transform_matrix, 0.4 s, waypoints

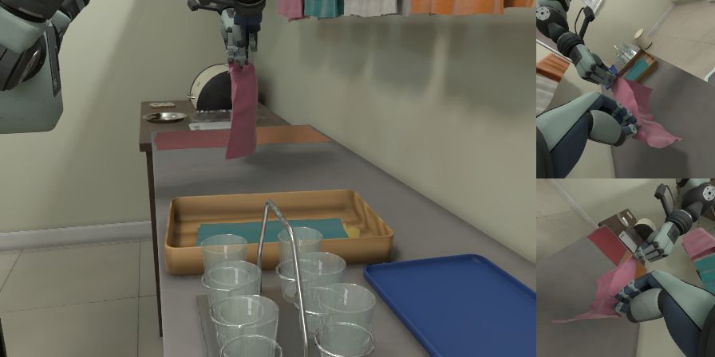R 495 -27 262, 0 -1 -100, 24 97 -1, 0, tips 13 34 104, 20 45 105, 6 45 105, -8 36 47. L 509 126 261, 0 0 -100, -4 100 0, 0, tips 15 -32 103, 19 -44 104, 5 -37 105, -9 -36 47. Base. Camera 236 -1071 342, 28 92 -29, 96 -29 0
right matrix: -0.971 0.238 -0.004 0.495 0.238 0.971 -0.006 -0.027 0.002 -0.007 -1.000 0.262; gripper: 0.000; thumb: 0.013 0.034 0.104; index: 0.020 0.045 0.105; middle: 0.006 0.045 0.105; ring: -0.008 0.036 0.047
left matrix: -0.999 -0.041 -0.002 0.509 -0.041 0.999 -0.002 0.126 0.002 -0.002 -1.000 0.261; gripper: 0.000; thumb: 0.015 -0.032 0.103; index: 0.019 -0.044 0.104; middle: 0.005 -0.037 0.105; ring: -0.009 -0.036 0.047
base: 0.000 0.000 0.000

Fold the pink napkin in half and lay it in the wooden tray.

right matrix: -0.947 0.321 0.001 0.549 0.321 0.947 -0.004 -0.033 -0.002 -0.003 -1.000 0.263; gripper: 0.001; thumb: 0.014 0.045 0.099; index: 0.019 0.039 0.102; middle: 0.005 0.039 0.102; ring: -0.008 0.035 0.048
left matrix: -0.991 -0.136 0.005 0.562 -0.136 0.991 -0.003 0.120 -0.004 -0.003 -1.000 0.262; thumb: 0.014 -0.040 0.100; index: 0.018 -0.040 0.103; middle: 0.005 -0.032 0.102
